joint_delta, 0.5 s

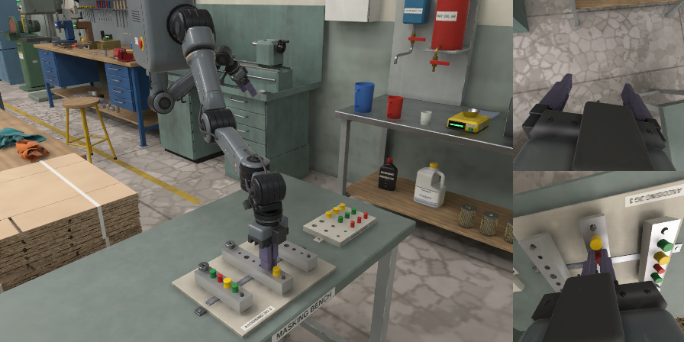R joints -2 32 94 55 0 -87 -22, 8 -811 888, 0 0 -100, -95 -33 0, 11. L joints -9 -5 4 135 -45 -92 38, 430 202 1084, 57 0 -82, 0 -100 0, 94. Torso joints 577. Base. Camera -405 -1616 1526, 40 83 -39, 90 -44 -2

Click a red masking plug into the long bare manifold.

R501485500491500523500489 L500496505501501500492500 B500500500
